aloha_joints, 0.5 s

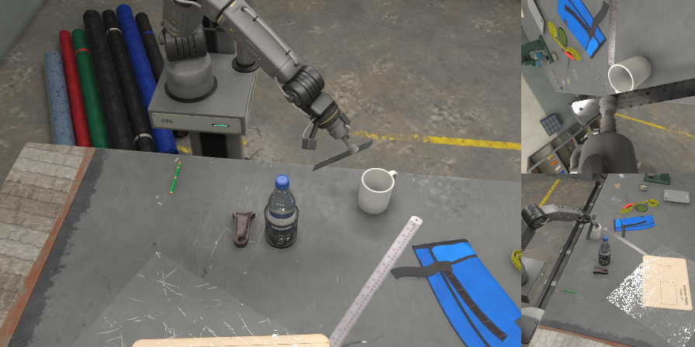R joints -20 28 37 103 -2 12 61, 415 485 195, 25 66 -71, -12 -70 -70, 0. Torso joints 492. Base. Camera 1271 387 1104, -64 -9 -76, -13 99 -2
[-0.346, 0.480, 0.639, 1.796, -0.035, 0.202, 1.071, 0.00, 0.492, 0.000, 0.000, 0.000]

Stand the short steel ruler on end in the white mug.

[-0.270, 0.529, 0.783, 1.834, 0.011, -0.203, 1.075, 0.00, 0.492, 0.000, 0.000, 0.000]
